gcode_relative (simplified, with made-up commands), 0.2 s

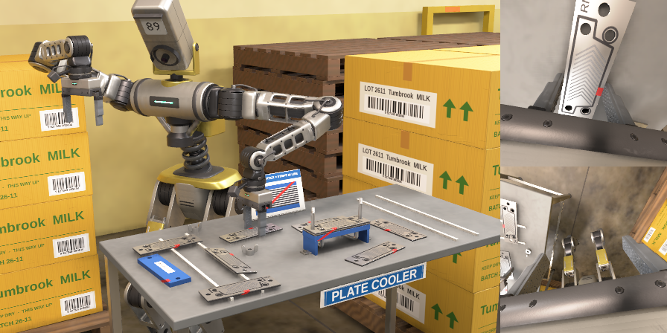R 398 -69 328, 0 0 -100, 0 -100 0, 110. L 222 396 16, 0 0 -100, -41 -91 0, 57. Base. Camera 1738 1299 658, -83 -50 -25, -51 86 -2

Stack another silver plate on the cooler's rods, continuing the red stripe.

T2 G91 G1 X0.2 Y0.1 Z17.0 A0.0 B0.0 C0.0 S38.9
